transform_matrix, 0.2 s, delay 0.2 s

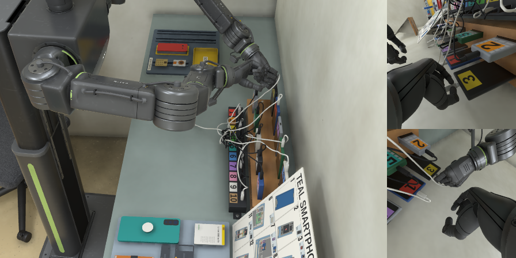R 598 62 256, 96 -19 -22, 19 98 -2, 9, tips 14 24 90, 15 55 91, 5 36 63, -8 34 56, -18 33 50. L 640 173 171, 86 0 -52, 1 100 3, 2, tips 13 -28 91, 15 -47 93, 5 -38 53, -8 -37 46, -18 -36 42. Base. Camera 492 -991 1109, -7 70 -71, 99 11 0
right matrix: -0.223 0.189 0.956 0.598 0.027 0.982 -0.188 0.062 -0.974 -0.016 -0.225 0.256; gripper: 0.009; thumb: 0.014 0.024 0.090; index: 0.015 0.055 0.091; middle: 0.005 0.036 0.063; ring: -0.008 0.034 0.056; little: -0.018 0.033 0.050
left matrix: -0.515 0.014 0.857 0.640 0.035 0.999 0.005 0.173 -0.857 0.032 -0.515 0.171; gripper: 0.002; thumb: 0.013 -0.028 0.091; index: 0.015 -0.047 0.093; middle: 0.005 -0.038 0.053; ring: -0.008 -0.037 0.046; little: -0.018 -0.036 0.042
base: 0.000 0.000 0.000

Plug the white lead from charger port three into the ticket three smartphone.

right matrix: -0.223 0.189 0.956 0.597 0.028 0.982 -0.188 0.062 -0.974 -0.016 -0.224 0.256; gripper: 0.008; thumb: 0.014 0.024 0.091; index: 0.014 0.054 0.091; middle: 0.005 0.037 0.062; ring: -0.008 0.034 0.055; little: -0.018 0.033 0.049
left matrix: -0.515 0.013 0.857 0.640 0.034 0.999 0.005 0.173 -0.857 0.032 -0.515 0.171; gripper: 0.000; thumb: 0.016 -0.038 0.086; index: 0.017 -0.037 0.086; little: -0.018 -0.035 0.043
